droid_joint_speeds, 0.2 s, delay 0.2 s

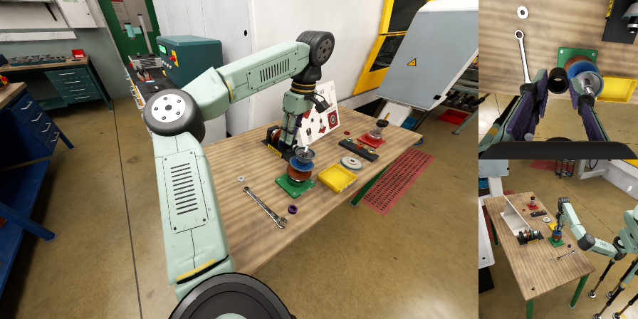R joints -20 116 77 85 64 104 78, 679 -238 258, 0 1 -100, 51 -86 -1, 31. Torso joints 619. Base. Head -7 41. Camera 240 -10 557, 75 -9 -66, -12 -99 0

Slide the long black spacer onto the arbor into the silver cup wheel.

[0.32, -0.01, 0.11, -0.25, 0.05, 0.01, -0.03, 0.78, 0.000, 0.000, 0.000, 0.00, 0.00, 0.00]
